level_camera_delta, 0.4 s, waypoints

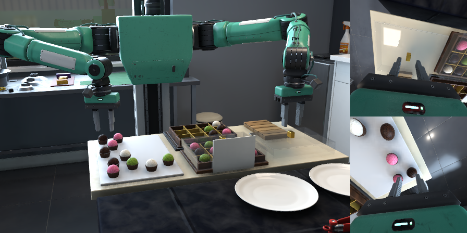R -254 377 1191, 1 100 0, -100 1 10, 39. L 376 350 1124, 0 100 0, -97 0 -25, 40. Base. Camera 1205, -1 28 96, 100 2 0

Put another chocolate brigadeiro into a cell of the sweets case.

R490503499500500501500 L501501500500500500500 B500500500
